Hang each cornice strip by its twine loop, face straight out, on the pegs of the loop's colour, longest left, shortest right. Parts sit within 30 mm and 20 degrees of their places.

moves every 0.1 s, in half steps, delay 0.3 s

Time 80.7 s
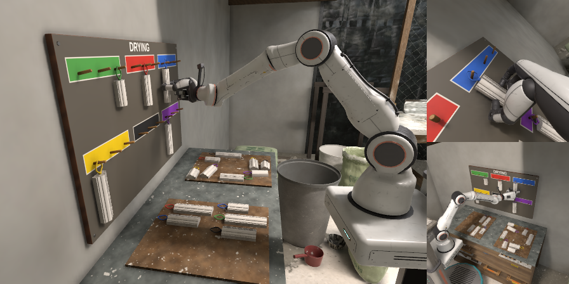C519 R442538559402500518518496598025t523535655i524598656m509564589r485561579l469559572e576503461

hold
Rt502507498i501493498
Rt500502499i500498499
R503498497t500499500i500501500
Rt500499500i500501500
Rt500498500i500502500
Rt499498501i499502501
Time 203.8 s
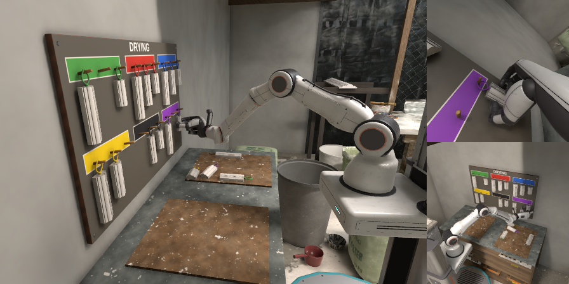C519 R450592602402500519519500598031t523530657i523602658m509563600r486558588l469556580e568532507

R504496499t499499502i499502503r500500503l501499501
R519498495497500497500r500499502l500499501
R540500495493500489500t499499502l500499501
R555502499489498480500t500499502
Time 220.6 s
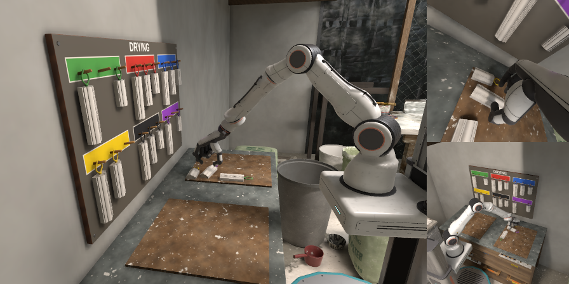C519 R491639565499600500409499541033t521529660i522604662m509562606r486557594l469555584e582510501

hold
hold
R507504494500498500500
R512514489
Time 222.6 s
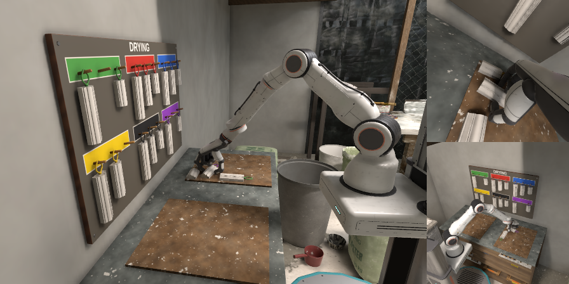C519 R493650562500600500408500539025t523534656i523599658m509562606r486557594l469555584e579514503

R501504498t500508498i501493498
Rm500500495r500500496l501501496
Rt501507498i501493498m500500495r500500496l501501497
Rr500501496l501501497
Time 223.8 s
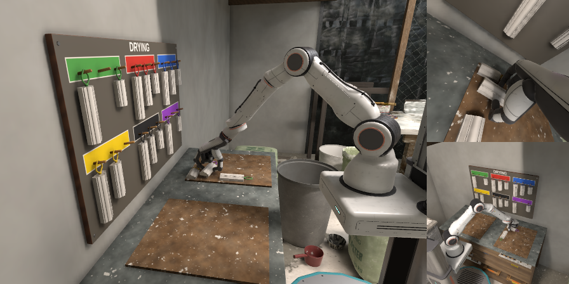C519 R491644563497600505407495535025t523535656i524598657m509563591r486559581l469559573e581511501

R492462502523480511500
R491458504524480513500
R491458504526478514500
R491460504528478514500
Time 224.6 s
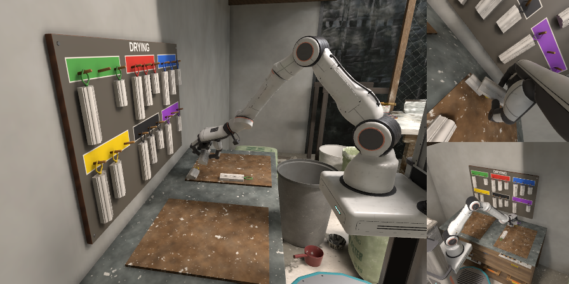C519 R485627566473590536404471500026t524535655i524599656m509564589r485560579l469560572e587504497

R489468505528476514500
R489470507526478512500
R489468507526478512500
R489468505526476514500
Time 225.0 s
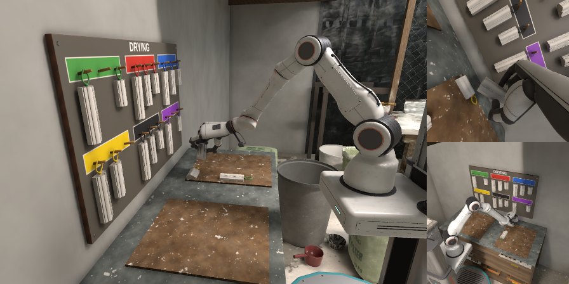C519 R482619568457577547410464476026t524535655i524599656m509564589r485560579l469560572e588504499

R489470507526476514500
R488472509526476514500
R487472507526476514500
R488472509526478514500
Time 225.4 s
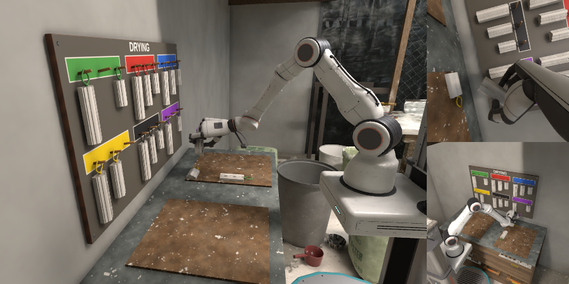C519 R478612570442562552419463454026t524535655i524599656m509564589r485560579l469560572e589506502

R488472509526478514500
R486472510526476514500
R486472510528476514500
R486472512526478514500
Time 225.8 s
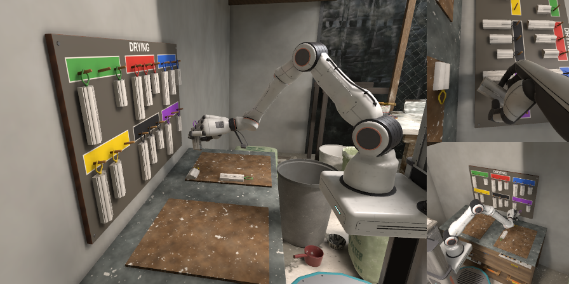C519 R474605572427545552433467434026t524535655i524599656m509564589r485560579l469560572e588510507

R484474510526476514500
R482474512526476514500
R482474512528476514500
R480472513528478514500
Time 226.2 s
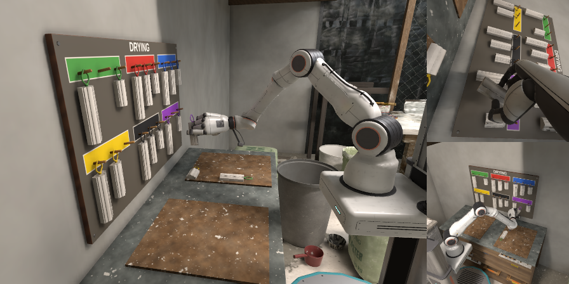C519 R470599574415527545449476417026t524535655i524599656m509564589r485560579l469560572e587516513

R479472513528478514500
R474474512526478514500
R472478513521482511500
R474484510514486509500
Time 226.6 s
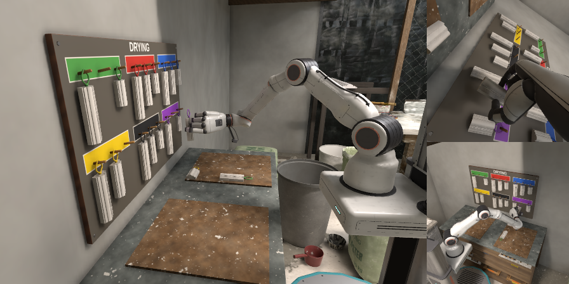C519 R465593576406510533466490406026t524535655i524599656m509564589r485560579l469560572e585525518

R484488504508492506500
R496494499
hold
hold
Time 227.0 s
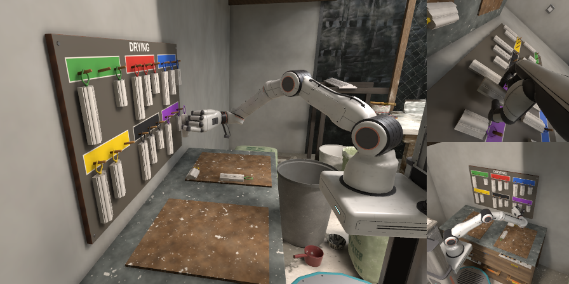C519 R459589578403501523477499403026t524535655i524599656m509564589r485560579l469560572e582535522

R492506502
R483514506
R475518508502502500500
R471510507
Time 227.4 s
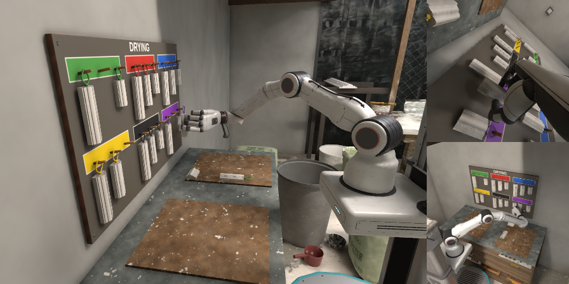C519 R458589579403500523477499403026t524535655i524599656m509564589r485560579l469560572e582536522

R470506505
R472510505
R480516503
R490520500
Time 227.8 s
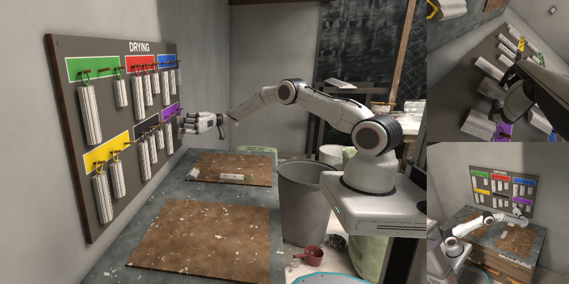C519 R452593580403500523477500403026t524535655i524599656m509564589r485560579l469560572e579544523

R498512499
hold
R503498497
hold
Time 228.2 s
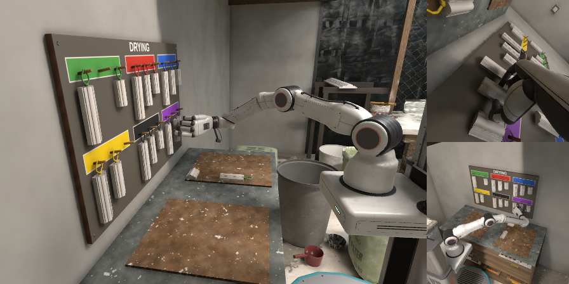C519 R448596581403500524476500403025t522535655i524599656m509564589r485560579l469560572e577550524

Rt502506498i501494498
Rt500502499i500498499
Rt500499500i500501500
Rt500499500i500501500
Rt500498500i500502501
Rt500498501i499502503
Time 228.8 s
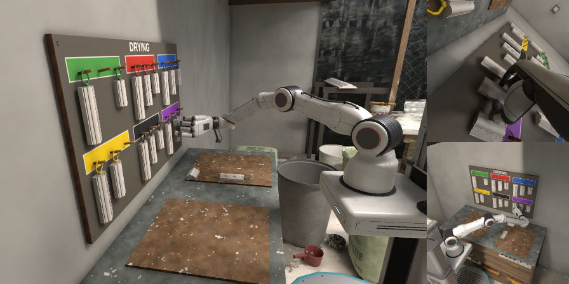C519 R449597581403500524476500403027t522534655i523600656m509564589r485560579l469560572e577550524

Rt500498501
Rt500498502i500500501m500499504r500499502l500499502
Ri500499499m500499508r501496505l501497507
R503498497t501500500m500499508r500498508l501498505
R505498497t501500500m500500509l501498507
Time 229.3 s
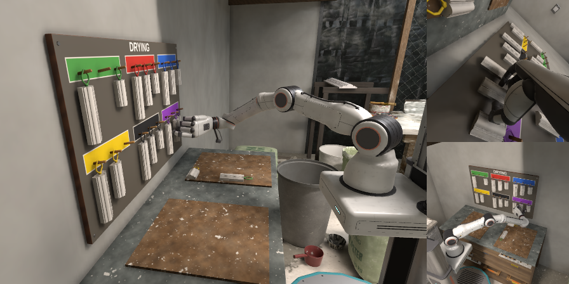C519 R449597581403500524476500403031t522531656i523603659m509564589r485560580l469560572e577550524

Rm500499507r500500503l501498505
Rm500499506r500500503l501498504
Rm500499504r500500503l501500502
Rr500500503l501500502
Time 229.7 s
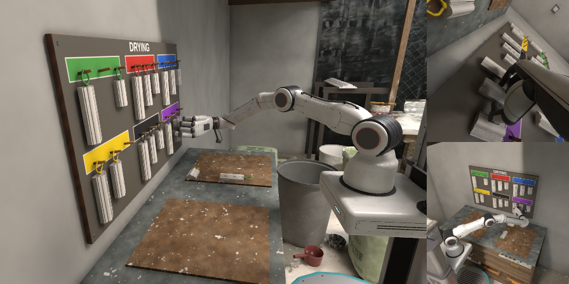C519 R449597581403500524476500403030t523531656i523602658m509563600r486558588l469557580e577550524

R505496497t499499503i499502504r500500503
R519498491498502499500r500500503
R532500486493506496500
R539504481486514491500t500499501
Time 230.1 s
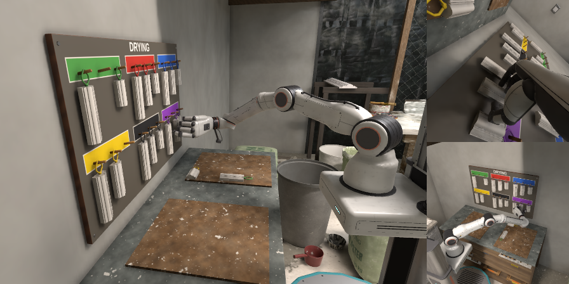C519 R449597581403500524476500403030t523530657i523602658m509562605r486557591l470555584e577549524

R538506477478518487500
R533508474475520483500
R527508475473520484500
R519508475473520484500
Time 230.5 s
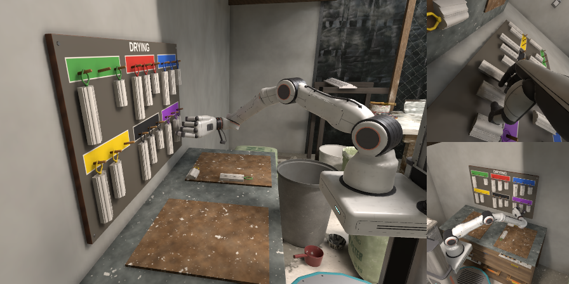C519 R456598579405506531469494405032t522529660i522604662m509562605r486557593l470555584e580535520

R515510478475520483500
R513510478475520483500
R514510480473520484500
R512510481473520484500
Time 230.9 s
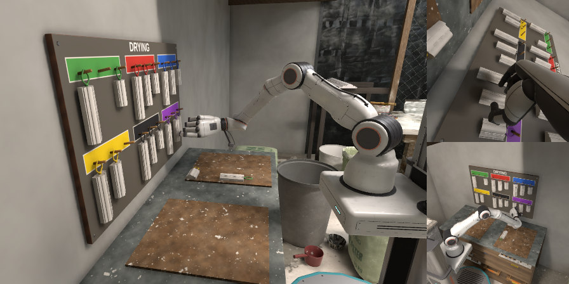C519 R461602574412525542453480414033t522529660i522604662m509562605r486557594l470555584e583522514

R512510481475520483500
R510510481475522483500
R509510479473522484500
R508510482475520483500
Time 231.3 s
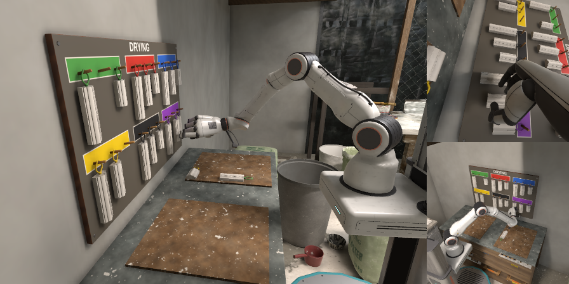C519 R464606571424543548438471427033t522529660i522604662m509562605r486557594l470555584e584515508

R506510484475520483500
R505512485475522483500
R506512484476522485500
R505514485474520486500
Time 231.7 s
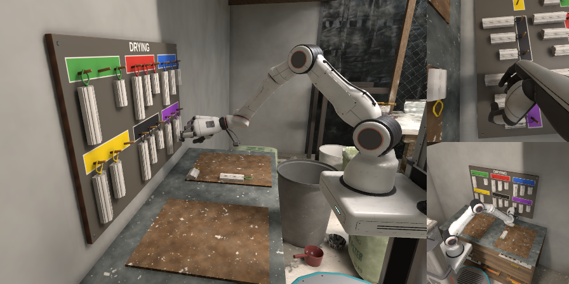C519 R466610568438562549424468444033t522529660i522604662m509562605r486557594l470555584e584509502

R505514485473520484500
R503516487475520483500
R503514485475520483500
R503516487475522483500
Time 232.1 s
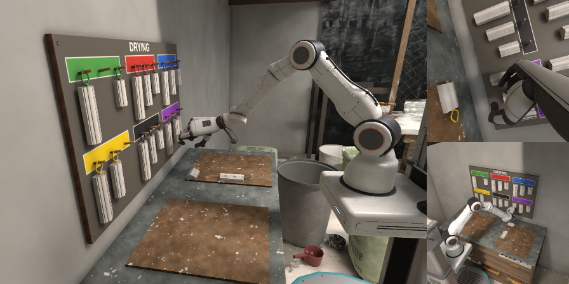C519 R468615564454577543413468464033t522529660i522604662m509562605r486557594l470555584e584507499

R503516487476520485500
R503520487476520485500
R504518489476520485500
R502518489478518487500
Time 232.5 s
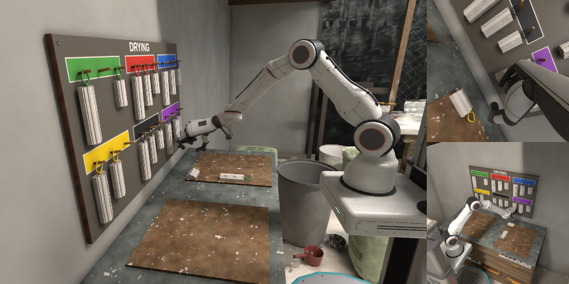C519 R469619561470589534405474484033t522529660i522604662m509562605r486557594l470555584e582507496

R502518491481516488500
R502520491481516488500
R502522491481516488500
R502530491480518486500
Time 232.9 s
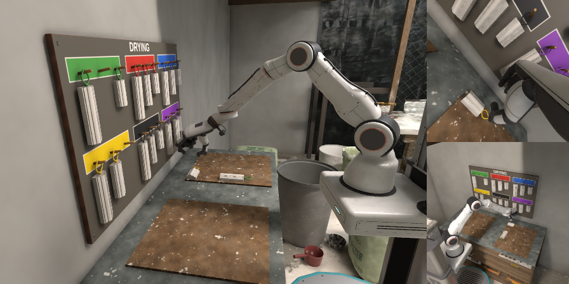C519 R470624559484596521401483501033t522529660i522604662m509562605r486557594l470555584e579509497

R502534491480518486500
R502536493483514490500
R503534495488510495500
R503520495
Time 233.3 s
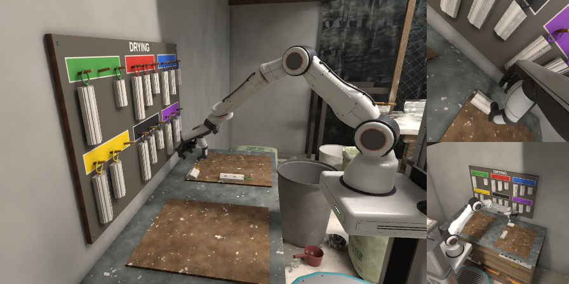C519 R471631556495600507401494515033t522529660i522604662m509562605r486557594l470555584e575514498

hold
R500496498500500500500
hold
R502498500
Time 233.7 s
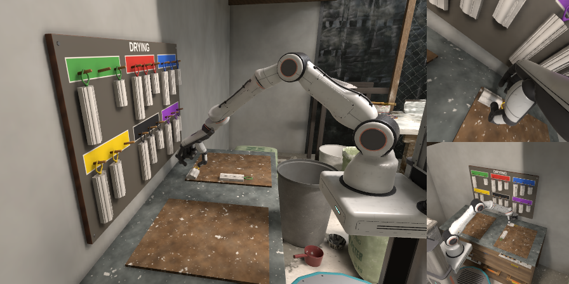C519 R471637555499600500402499521033t522529660i522604662m509562605r486557594l470555584e573517500

hold
hold
R502496500
hold
hold
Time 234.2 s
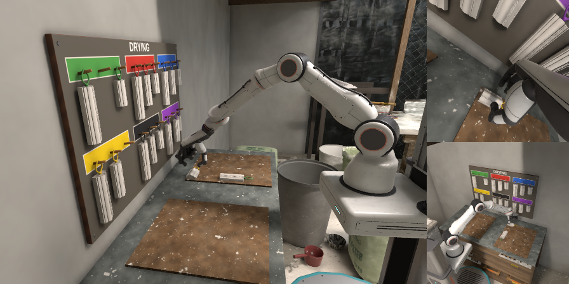C519 R471637555500600500402500521033t522529660i522604662m509562605r486557594l470555584e573517500

R502498500
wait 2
R502512500502496500500
R501528498502494500500
R501544498500494500500
R502548500
R502542500
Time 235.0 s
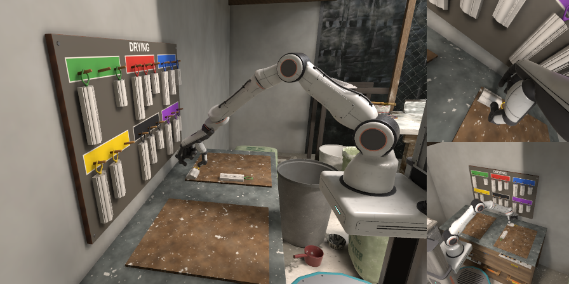C519 R471639556500600501402500519033t522529660i522604662m509562605r486557594l470555584e572519501

R502530500
R501516498
hold
hold
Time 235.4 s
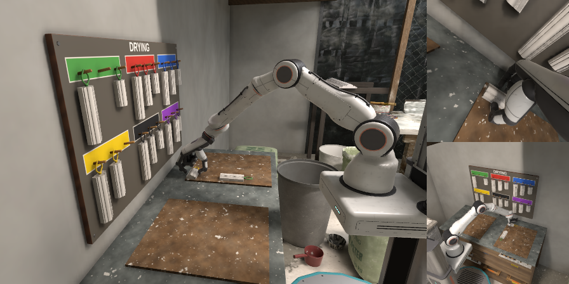C519 R471648556500600500401500517033t522529660i522604662m509562605r486557594l470555584e570525503

hold
Rt502506495i502495494
R502502500t502512495i502490495
R502504500t502511496i502490496
R502502500t499499501i499501501m500500499
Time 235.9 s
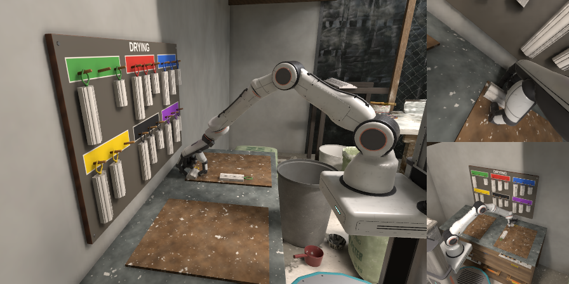C519 R471650556500600500402500517031t523530659i523602660m509562605r486557594l470555584e570525503

R501502498t499502501i500498500m500500496r500500496l500501497
R501504498t500507499i501494499m500499495l501500496
Rm500500495r500500496l501501496
Rt501507497i501493497m500500495r500500496l501501496
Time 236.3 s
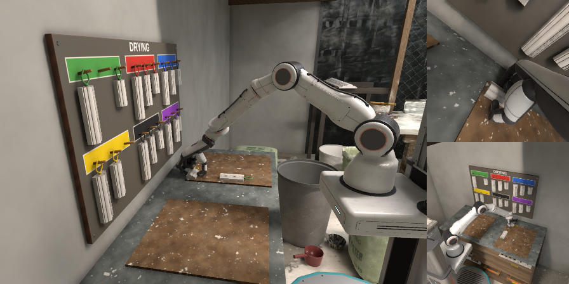C519 R471650556500600500402500517027t523533657i523599658m509562604r486557593l470556584e570525503

Rm500500496r500500496
Rm500500496r500501496l500501497
R503496497m500500496r500501496l500501497
R503478497m500500496r500501496l500501497
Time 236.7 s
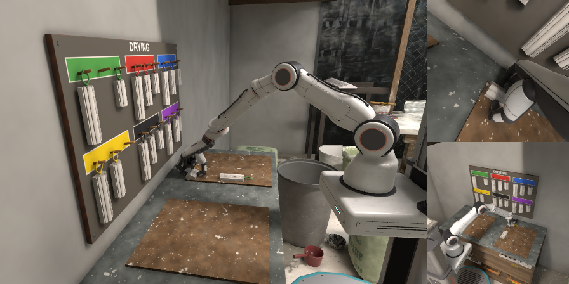C519 R471651556500600500402500517025t523535656i523599657m509562597r486557587l470557578e570525503

R503456495502498501500t501506499m500500496r499501496l500501497
R503432485507494504500t502510496i502489496m500501497l500501497
R506426472512490507500m500501497r499502498l500501498
R506434466515486511500
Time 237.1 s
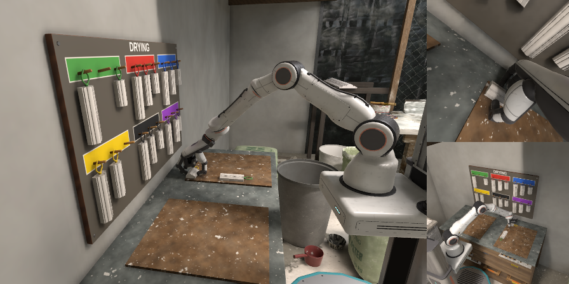C519 R471647555499600501401499517024t523535656i523599657m509562592r486558582l469558574e571523502

R506448466517484512500t500510497m500502499r500502499
R506458466517484512500
R508460463515486511500
R507462461515486511500
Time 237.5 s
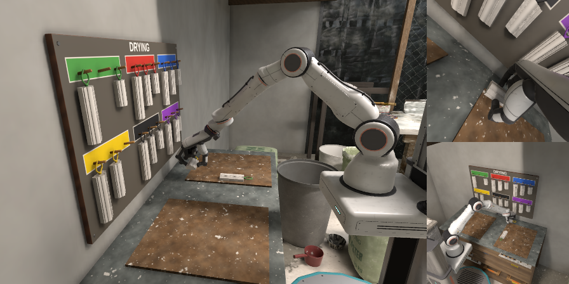C519 R472633550491599512401490507025t524535655i524598657m509563589r486560580l469559573e577510496

R506462457517484512500
R505462452518482514500
R503458446520482514500
R504458439522480515500
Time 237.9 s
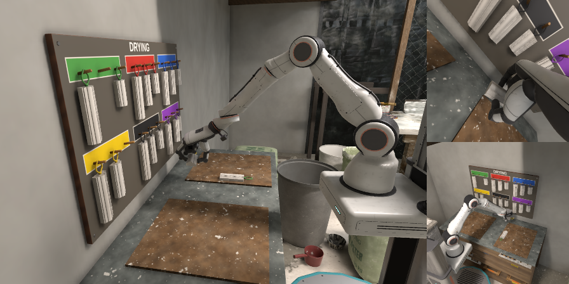C519 R472625542480595522402481494025t524535655i524599657m509564589r486561580l469559572e582502489

R502456432524478515500
R499456428525478517500
R496458425523478517500
R494462423523478517500
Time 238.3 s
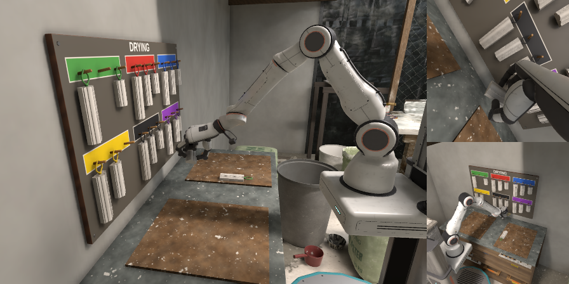C519 R472615529466588534407473476025t524535655i524598657m509564589r486561580l469559572e588495481

R490462422525478517500
R487466421525478517500
R485466421525476517500
R482470424525476517500
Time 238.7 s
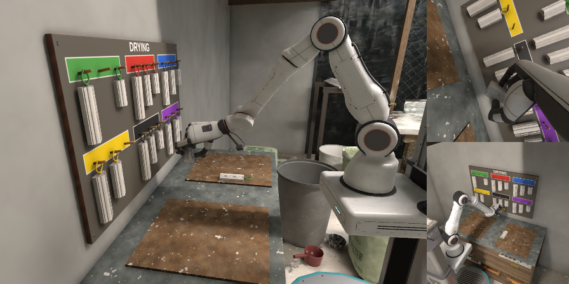C519 R470606513449575542416467456025t524535655i524598657m509564589r486561580l469559572e592491474

R480472427523478517500
R476474427523478517500
R475476428523476517500
R472478433525476519500
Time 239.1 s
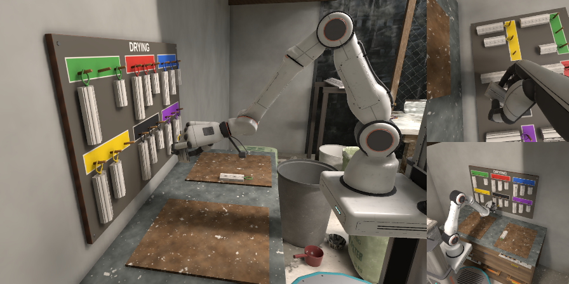C519 R465599497433559545429467437025t524535655i524598657m509564589r486561580l469559572e592489469

R470480435525478519500
R468482442523478517500
R466484444523476517500
R465484449525476519500
